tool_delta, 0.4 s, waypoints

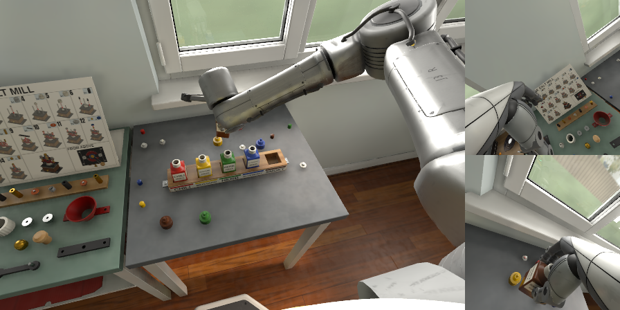R -29 517 561, -1 100 1, 18 -1 98, 38, tips 14 21 134, 26 75 135, 7 76 135, -11 47 60. L -587 176 183, 0 100 0, 23 0 -97, 104, tips 9 10 133, 25 -112 135, 7 -113 135, -11 -113 131. Base. Head -13 51. Camera 657, 0 78 63, 100 0 0

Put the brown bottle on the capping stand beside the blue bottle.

R357469468501499463486t501521495i499489497m499490497r500499500 L500500500500500500500 B500500500
